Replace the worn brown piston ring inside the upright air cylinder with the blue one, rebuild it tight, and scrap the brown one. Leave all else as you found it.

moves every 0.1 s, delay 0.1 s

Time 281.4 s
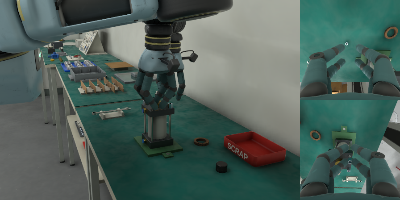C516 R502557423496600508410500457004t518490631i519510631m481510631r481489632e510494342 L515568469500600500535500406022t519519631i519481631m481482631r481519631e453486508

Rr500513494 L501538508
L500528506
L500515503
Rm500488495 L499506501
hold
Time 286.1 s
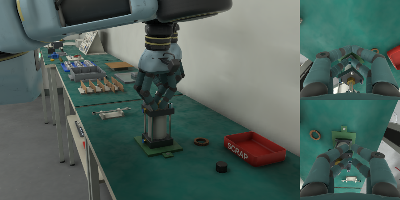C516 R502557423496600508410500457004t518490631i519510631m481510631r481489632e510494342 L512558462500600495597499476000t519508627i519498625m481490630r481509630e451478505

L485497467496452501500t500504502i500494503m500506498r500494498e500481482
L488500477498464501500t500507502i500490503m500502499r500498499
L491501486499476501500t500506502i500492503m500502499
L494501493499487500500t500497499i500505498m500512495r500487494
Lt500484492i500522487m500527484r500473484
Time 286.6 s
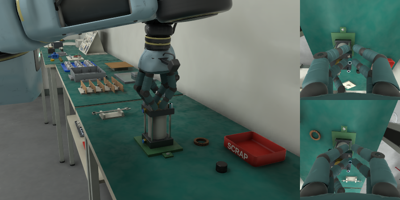C516 R502557422496600508410500456004t518490631i519510631m481511631r481490631e510494342 L506557448503600492592500539008t519514629i519490628m481488630r481511631e451470498

R499499500 Lt500476486i500532477m500537474r500464474
Rm500483493 Lt500482489i500525482m500535475r500465475
Lt500489494i500516490m500528483r500472483
Lt500495498i500507496m500519490r500481490
Lt500502501i500498501m500510495r500489495
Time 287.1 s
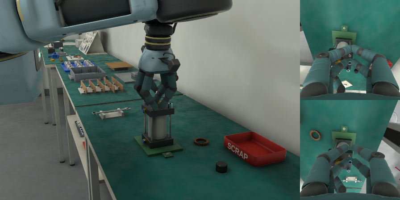C516 R502557422496600508410500456004t518490631i519510631m481511631r481490631e510494342 L506557448504600492590500543000t519508627i519498625m481490630r481510630e451470498

R499500500m500483492 L499500500t500508503i500490504m500502499r500498499
R499502500 L499501501
R500504500 L499504501501500500500t500500501i500499500m500509496r500491496
R500506499m500482492 L499506501t500486494i500518490m500524487r500476487
R500507499 L499507500t500476487i500532478m500536476r500464475
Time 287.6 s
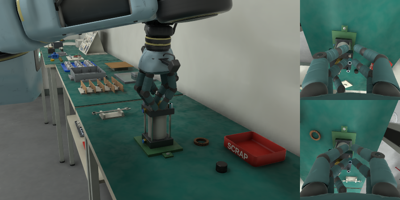C516 R502557422496600508410500457004t518490631i519510631m481511631r481490631e510494342 L506557448504600492590500543008t519514630i519490628m481488630r481511630e451470498

R499506499 L499506500t500480488m500536475r500465475
R497504499500511500500m500482491 L501504500500511500500t500487493i500517489m500529482r500471482
R493502499500530500500 L504502501500530500500t500494497i500509495m500521489r500479488
R491500499500548500500e499493501 L507500501500548500500t499500500i500500501m500512494r500488494
R489500500500558500500e499491503 L509500501500558500500t500507503i500491504m500503499r500497499
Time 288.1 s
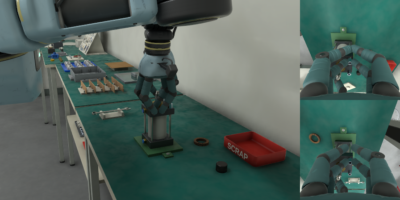C516 R502559422497600508406500467004t518490631i519510631m481510631r481490631e510495342 L506560448503600492595500532000t519508627i519498625m481490630r481510630e452472498

R489500501500562500500r500516492e499489507 L510499499500562500500i500490504m500502499r500498499
R489500503500563500500 L510500497500563500500
R490500505500563500500 L509499495500563500500t500492496i500510495m500517492r500483492
R491500507500563500500 L508500494500563500500t500480489i500527483m500531481r500470481
R492500508500563500500e501493521 L506500492499562500500t500477486i500532477m500536474r500464474e511514490
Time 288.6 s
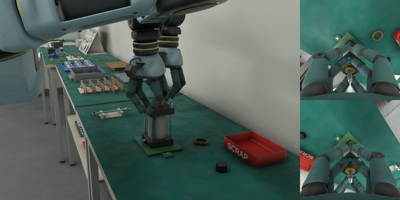C516 R498560423504600508414500551004t518490631i519510631m481511631r481490631e509491345 L510560448495600493586501449006t519513629i519491628m481489630r481510630e457481498

R494500509500563500500e501492522 L505500491499563500500t500485492i500522485m500533478r500467478e510511488
R496500508500552500500t500492500i500508500m500490492r500507494e500493519 L503500493499551499500t500488494i500518488m500529481r500470481
R498500505500532500500m500491492r500506494 L501499495500531499500t500499499i500504497m500516491r500484491
Rm500492493r500505495 L500500498t500511504i500486505m500499500r500502500
Rm500493495r500504497 Lt500515504i500480506m500492501r500508501
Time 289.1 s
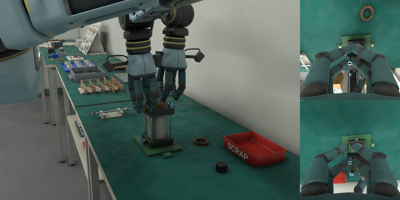C516 R495560426508600502475500597014t518485631i519515631m481511630r481489629e510488352 L512560445492600498525500403000t519508627i519497625m481490630r481510630e461486495

Rm500495496r500503498 Lt500513504m500491502r500509502
Rm500495497r500501499 Lt500506501r500508501
R499498500500499500500m500496498r500500499 Lt500500501i500497501m500497501r500503501
Rm500497499r500499500
R499499499m500499500r500498501 Lt500498500i500501500m500501500r500499500
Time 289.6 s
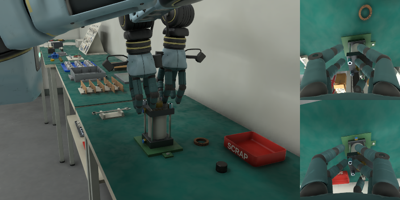C516 R495560426508600502479500598019t518482631i519518631m481512628r481488628e510488353 L513560445492600499522500402027t519522631i519479631m481481631r481519631e461486494

R499500498500496499500m500500501r500498502 L499499500499496501500
R500500495502478496500m500501501r500497502 L497499503498478504500t500498500i500502501
R502500492504456493500m500501501r500496502 L496500507496456507500i500502500
R504501490506440491500m500502501e497505467 L493500509494440509500
R506501490507433491500m500502502e495508460 L492501510493433508500
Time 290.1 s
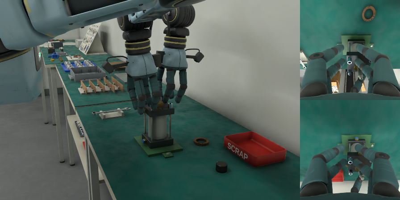C516 R496560425511599506458499591019t518482631i519518631m481513629r481485630e510489350 L512560445489599495541500409023t519519631i519480631m481482631r481518631e461486496

R508501491506431494500m500502502e494511460 L489500508494431506500
R509500494504431497500m500502501e494512468 L488500506496431503500t500499500i500501500
R511500497501430499500m500502500r500499500 L486500504498431501500
R512499499500430500500t500505500i500495500m500495500r500504500 L486500501499430500500t500494500i500504500m500506500r500494500e479469506
R512499502500430500500m500495500 L486499498499430500500i500504500e482462495
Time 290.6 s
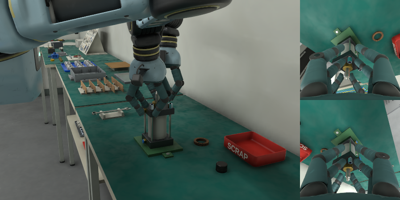C516 R499560422503597522401499516019t518482631i519518631m481517631r481483631e507493335 L509560448497598478599499484021t519518631i519481631m481482631r481518631e453482505

R511499504501434500500t500505500i500495500r500504500 L487499496499434501500t500494500i500505501m500506500r500494500
R507500503501453500500t500504500i500495500m500499500r500505500 L491499497499454501500t500496500i500505501m500504500r500495500
R502500501501480499500t500503498i500495498m500495498r500504498 L495499499500480501500i500505500r500499500
R496500499500516499500t500508496i500487494m500486494r500513494 L502500502500516501500t500497499i500504498m500506498r500494498
R490499497500545499500t500513493i500480489m500478489r500520489e496493491 L507500504500545500500t500499499i500502499m500502499r500497499
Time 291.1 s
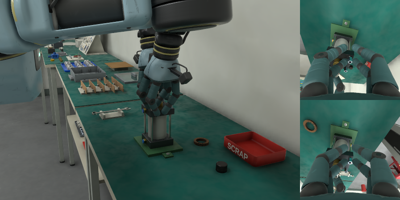C516 R503560423486597518419499442006t518489631i519511631m481512631r481488631e509497337 L505560447513597482581500558007t519511631i519488632m481488632r481513632e447469502

R487499497500564499500t500512494i500481489m500477488r500522488e496489492 L510500504500564500500i500501500r500496499
R486499498500572500500t500508496i500487492m500480489r500519490e497485500 L512500503500572500500m500502499
R486499502501574500500t500501499i500497498m500490495r500510496 L512500500500574500500r500496499
R486499505501574500500t500495502i500506502m500498499r500501500 L512500497499574500500t500500501m500504499
R488499507500575500500 L510500494499574500500m500505499r500496499
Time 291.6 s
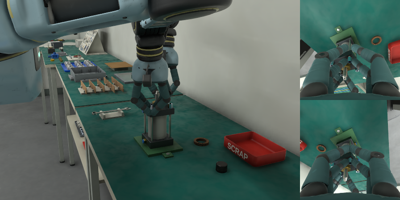C516 R499560422504598522402500519000t518493628i519505628m481510630r481489630e507492336 L509560448495598479598501480004t519510630i519490631m481487632r481511632e454482505

R490499509500575500500e506488542 L509500491499575499500e525519468
R492500511500575500500t500507497i500491495m500485493r500514494e505489547 L506500489499575499500m500505498r500496498e522513465
R494500512501571500500t500516491i500477486m500472484r500526485e502492546 L504500488499571499500m500505498
R496500509501550499500t500520488i500472481m500466477r500531479 L502500491500550500500r500495498
Rt500515491i500477484m500467479r500529481 Lt500506500i500495500m500500498r500500498
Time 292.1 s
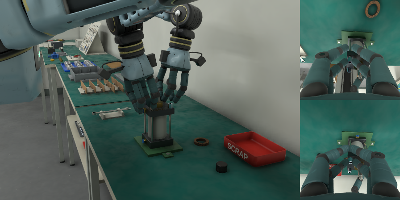C516 R496560425521598507469500595000t518493628i519505627m481511630r481491630e510488352 L512560445478597493530500405004t519510631i519490631m481489632r481511632e463490493

R499499501500509500500t500508495i500485491m500475486r500522487 L500499498500508499500i500494500m500498498r500502498
R500499499500497500500t500497501i500501500m500492496r500506497 L499500500500497499500m500497498r500503498
R501499495500476500500t500488503i500514504m500504500r500494501 L498499504500475499500m500497499r500503499
R502499491500453500500t500488504i500515505m500506501r500493502 L496500508500452500500m500497501r500503501
R504499489500436500500t500491503i500512504m500506501r500493502e498508457 L494499511500435500500
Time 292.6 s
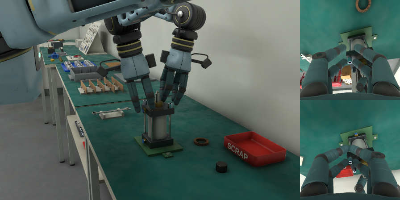C516 R495560426522597504484500599001t518490628i519507627m481512630r481489630e510487355 L513560444478597497515500401015t519516632i519484631m481486630r481514630e464491491

R506500489500428500500t500497501r500496501e496510454 L491499511500428500500
R508500491500426500500i500501500m500501500r500499500e494510460 L488499509500427500500
R510500493500426500500t500501500 L487499507500426500500
R512499496500426499500m500499500 L486499504499426500500e476473518
R513499498500426499500t500504500i500496500m500496500r500505500 L486499502499426500500t500494499i500505500m500505500r500496500e477467509
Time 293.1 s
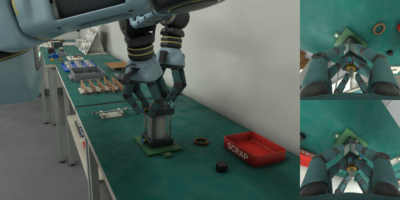C516 R498560422508598520409499542020t518482631i519518631m481517631r481484631e508491338 L510560448491598480591500458016t519516632i519484631m481484631r481516631e456485503

R513500501500425499500t500505500 L485499498499426501500
R511499503501429500500t500505500m500495500r500505500 L486499497499430501500t500495500i500505500m500505500r500496500
R507500503501450500500t500505500i500496500m500496500r500503500 L490499497499450501500t500499500i500502500m500501500r500499500
R502499502501478500500t500502500i500498500m500499500r500501500 L495500499499478500500t500496498i500507497m500507497r500493497
R496500499500515499500t500505498i500493497m500493497r500509496e498495496 L502500501500515500500t500492496i500514494m500514494r500486494
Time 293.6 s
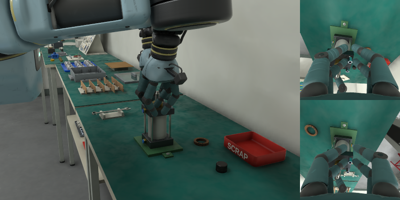C516 R503560422487597519416499446010t518488631i519514631m481512631r481488631e508497336 L505560448512597481584500554005t519510631i519489631m481488631r481513631e448470503

R491500497500545499500t500509495i500485493m500484493r500518492e496491492 L507500504500545500500t500491495i500515492m500516492r500484492
R487500497500564499500t500512494i500481491m500480490r500522489e496488493 L510499504500564500500i500511494
R485499498500571500500i500486493e498487501 L512499502500572500500t500499500i500502499m500506497r500494498
R485499501500574500500t500501500i500497499m500490496r500511495e501486513 L512500499500574500500t500503501i500497501m500502499r500498499
R486499504501574501500t500496502i500506502m500498499r500503499e503487524 L512500496500574500500i500497501
